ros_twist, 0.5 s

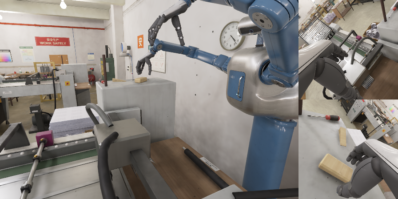R 768 -496 1565, -1 0 -100, 88 -48 -1, 88, tips 22 12 177, 30 122 178, 6 122 178, -18 122 173, -39 127 155. L 652 119 1787, 0 0 -100, -100 0 0, 136, tips 21 16 175, 30 -148 177, 6 -149 178, -18 -150 173, -40 -147 146. Camera 785 1016 1725, -4 -96 -27, -100 4 -1

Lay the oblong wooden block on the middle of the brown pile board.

right_twist: {linear: {x: 0.044, y: 0.015, z: -0.079}, angular: {x: 0.00, y: 0.00, z: 0.00}}
right_gripper: {position: 0.085}
right_thumb: {thumb_x: 0.000, thumb_y: 0.006, thumb_z: 0.000}
right_index: {index_x: 0.000, index_y: -0.004, index_z: 0.000}
right_middle: {middle_x: 0.000, middle_y: -0.008, middle_z: 0.000}
right_ring: {ring_x: 0.000, ring_y: -0.007, ring_z: 0.000}
right_little: {little_x: 0.002, little_y: -0.005, little_z: 0.000}
left_twist: {linear: {x: 0.002, y: 0.000, z: -0.001}, angular: {x: 0.00, y: 0.00, z: 0.00}}
left_gripper: {position: 0.136}
left_thumb: {thumb_x: 0.000, thumb_y: 0.000, thumb_z: 0.000}
left_index: {index_x: 0.000, index_y: 0.000, index_z: 0.000}
left_middle: {middle_x: 0.000, middle_y: 0.000, middle_z: 0.000}
left_ring: {ring_x: 0.000, ring_y: 0.000, ring_z: 0.000}
left_little: {little_x: 0.000, little_y: 0.000, little_z: 0.000}
